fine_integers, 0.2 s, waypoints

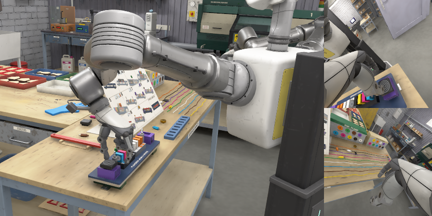R 543 -372 198, 0 0 -100, 98 -21 0, 43, tips 12 10 134, 17 92 135, 7 47 80, -11 44 71. L 235 472 99, 0 0 -100, 83 56 0, 31, tips 13 -18 134, 17 -84 135, 7 -47 80, -11 -43 71. Base. Camera -518 950 551, 72 -62 -31, -64 -77 5
54331,-37154,19761,24402,19784,29,4320,1196,1011,13386,1657,9204,13519,673,4697,7973,-1075,4380,7113,23527,47238,9897,-14679,-27765,-65,3105,1328,-1803,13358,1653,-8370,13540,700,-4687,8011,-1067,-4317,7082,0,0,0

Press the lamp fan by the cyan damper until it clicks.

54323,-37157,19767,24398,19782,41,4352,1182,1023,13386,1661,9258,13552,675,4676,7930,-1077,4379,7123,22641,46760,9530,-14663,-27765,-22,3123,1299,-1824,13357,1655,-8393,13539,701,-4694,8034,-1069,-4312,7088,-1,0,1
